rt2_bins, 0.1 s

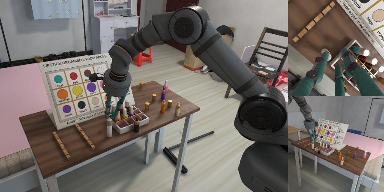R 652 295 876, 31 0 -95, 95 0 31, 35. Base. Camera -10 655 1375, 68 -55 -48, -60 -80 6

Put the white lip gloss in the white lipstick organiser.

0 128 129 119 128 128 128 185 128 128 128
